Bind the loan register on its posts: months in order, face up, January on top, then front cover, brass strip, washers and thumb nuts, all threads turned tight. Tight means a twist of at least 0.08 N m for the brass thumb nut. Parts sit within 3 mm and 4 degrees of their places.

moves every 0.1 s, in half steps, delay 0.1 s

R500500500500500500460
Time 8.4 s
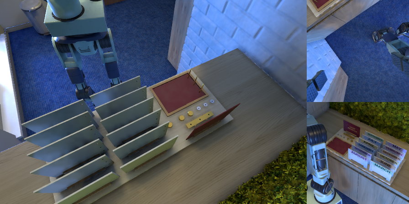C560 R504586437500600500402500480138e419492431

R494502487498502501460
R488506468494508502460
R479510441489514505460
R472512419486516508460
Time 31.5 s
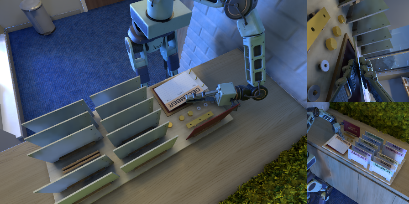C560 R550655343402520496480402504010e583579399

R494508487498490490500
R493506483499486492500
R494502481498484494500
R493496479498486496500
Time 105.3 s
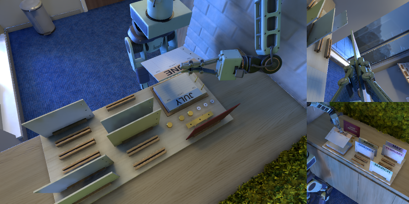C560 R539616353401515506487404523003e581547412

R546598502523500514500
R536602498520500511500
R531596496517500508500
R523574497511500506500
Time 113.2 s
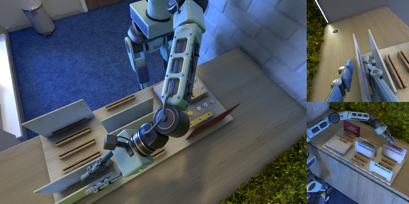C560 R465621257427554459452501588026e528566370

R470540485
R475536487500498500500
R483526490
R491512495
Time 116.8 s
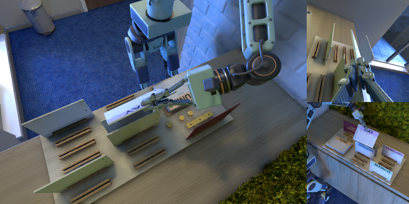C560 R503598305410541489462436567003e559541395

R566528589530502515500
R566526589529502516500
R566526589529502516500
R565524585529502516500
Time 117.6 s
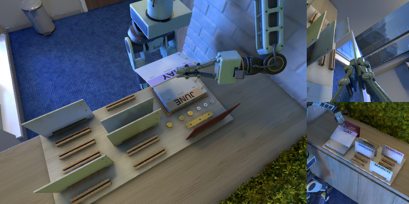C560 R531609343402521503481408534003e577544409

R559570551528502514500
R551590528525502513500
R541602511521502513500e523608468
R537604499518500512500
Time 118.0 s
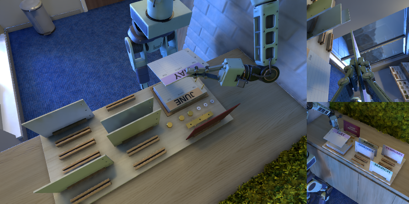C560 R545625354401508507493401513003e585559409

R531594496517500508500
R523570497513500505500
R512546497508500503500
R504524498504500500500
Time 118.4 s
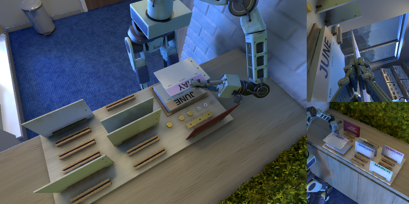C560 R551642354400501507499400503003e588581404

R503514501
R502508499
hold
R500502500501500502500
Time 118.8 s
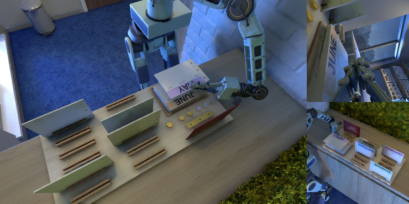C560 R552645354400501507499400502003e588585403

hold
hold
R500498500
hold
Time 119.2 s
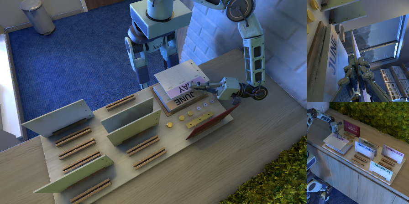C560 R552646354400500507500400501003e588586403

hold
R498502486
R497504473
R496506469
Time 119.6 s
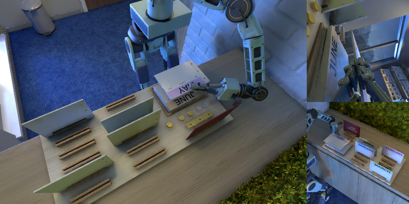C560 R552646352400500507500400501003e587587402

R496504476
R499504483
R501506491
R499508498
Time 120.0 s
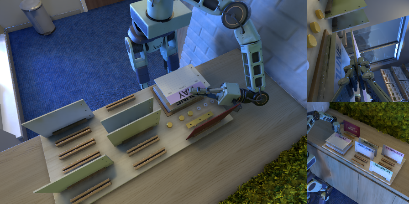C560 R551647347400500508500400501003e585591399

R500508500
R500510500
R500510500
hold
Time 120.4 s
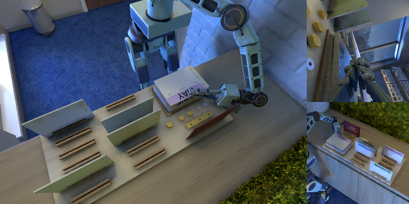C560 R551649347400500507500400501003e585594399

R500502500
hold
hold
R500504500498500496500
R500506500495500493500
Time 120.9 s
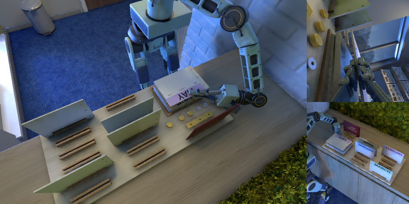C560 R551650347400500507500400501003e584594399

R500506500493500494500
R501508502493500494500
R501508502495500493500
R500506500495500493510
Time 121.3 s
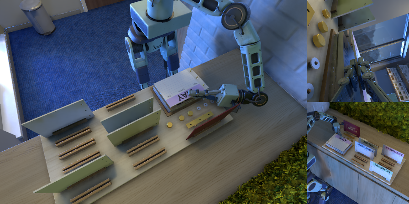C560 R551651347400506507495400506003e585592399

R500502500496500495504
R500498500
hold
R502500499500498500500
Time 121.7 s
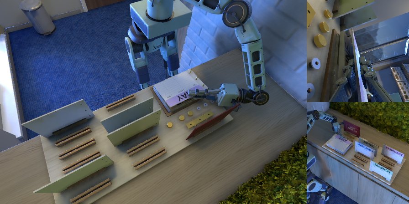C560 R551652347401509507492401508010e585590399

R512500497498494496500
R525500493499492494500
R533502490499490492500
R535502490498488490500
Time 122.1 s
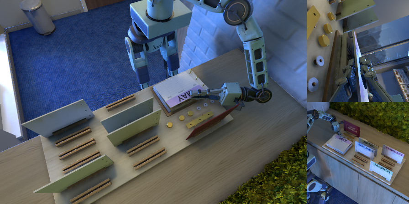C560 R555652346401512503488401509010e586589401

R535494490497486493500
R532484488494488496500
R513458494486494493500
R488434503477500486516
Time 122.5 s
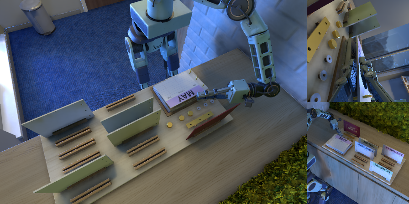C560 R562650344402517493482402511010e588586404

R470426502471504482500
R463432494468506481500
R455442482468506481500
R453452477469506483500
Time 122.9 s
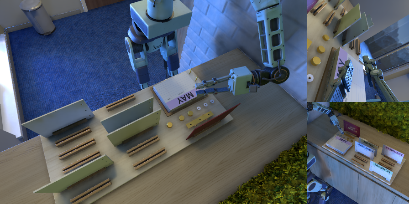C560 R556636343404527491472409530026e587564409

R451456471469506483500
R450458469468504481500
R450458469468504481500
R450456469466504482500
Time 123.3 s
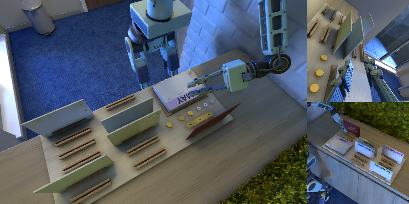C560 R545626337408538487461424552026e582549412

R450458469466504482500
R450458469466504482500
R450456469468504481500e461446515
R450458469468504481500e458450514
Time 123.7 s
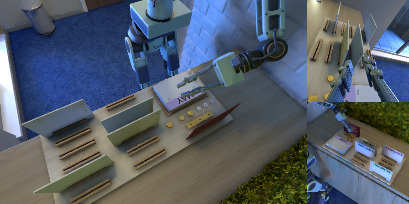C560 R533615329415547478453449572026e575536415

R447464468468504481500
R444474465466504482500
R436498462466506482500
R429522456469504483500
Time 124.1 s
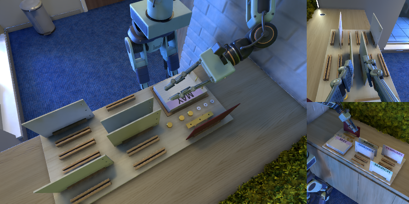C560 R523609323420552470450471582026e567527418

R428546455474502485500
R438556461479502487500
R453548472483502492500
R471532482489500496500
